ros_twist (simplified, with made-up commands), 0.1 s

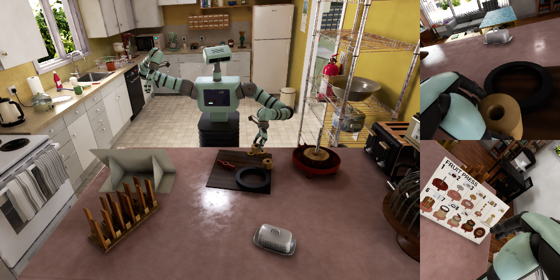R 367 -350 421, 0 0 -100, 96 -29 0, 81, tips 13 -10 103, 18 89 104, 3 90 105. L 528 276 124, 24 -43 -87, -88 -48 0, 34, tips 12 -7 105, 13 -71 105, 6 -37 53. Base. Camera 1762 206 879, -86 -14 -50, -13 99 -5

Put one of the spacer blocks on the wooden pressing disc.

right_twist: {linear: {x: -0.002, y: 0.005, z: 0.002}, angular: {x: 0.00, y: 0.00, z: 0.00}}
right_gripper: {position: 0.081}
right_thumb: {thumb_x: 0.000, thumb_y: 0.000, thumb_z: 0.000}
right_index: {index_x: 0.000, index_y: 0.000, index_z: 0.000}
right_middle: {middle_x: 0.000, middle_y: 0.000, middle_z: 0.000}
left_twist: {linear: {x: 0.003, y: 0.187, z: 0.139}, angular: {x: -0.01, y: 0.01, z: 0.12}}
left_gripper: {position: 0.019}
left_thumb: {thumb_x: 0.000, thumb_y: 0.000, thumb_z: 0.000}
left_index: {index_x: 0.000, index_y: 0.000, index_z: 0.000}
left_middle: {middle_x: 0.000, middle_y: 0.000, middle_z: 0.000}
cmd_vel: {linear: {x: 0.000, y: 0.000}, angular: {z: 0.00}}
